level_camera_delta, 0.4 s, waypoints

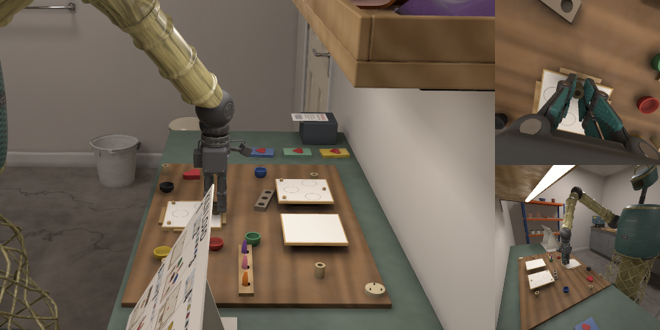R -64 608 1251, 0 100 0, 2 0 -100, 15. Base. Camera 660, 1 38 93, 100 -2 0

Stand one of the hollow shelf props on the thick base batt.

R500502499500500499512 B500500500
